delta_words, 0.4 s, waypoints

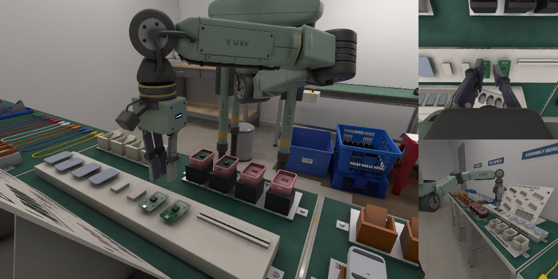R -87 237 396, 0 100 1, 85 0 -52, 21. Base. Camera 309, 0 39 92, 100 -1 0

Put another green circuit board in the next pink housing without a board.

R left 24 down 14 near 17 tipnear 1 B500500500
